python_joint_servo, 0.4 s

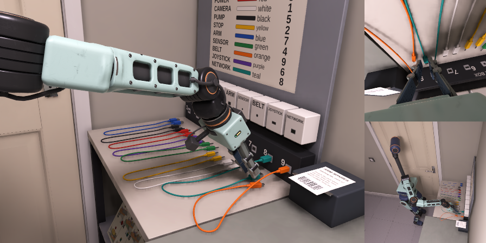R joints 62 92 75 84 -106 42 27, 715 -190 40, 58 5 -81, -7 100 0, 21. Torso joints 405. Base. Camera 249 -744 405, 42 84 -33, 90 -44 1
arm.servo_j([1.083, 1.609, 1.318, 1.471, -1.855, 0.737, 0.468])
arm.gripper.move(0.021)
torso.move(0.405)
base.move(0.000, 0.000, 0.000)

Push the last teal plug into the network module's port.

arm.servo_j([1.079, 1.611, 1.315, 1.470, -1.860, 0.735, 0.475])
arm.gripper.move(0.022)
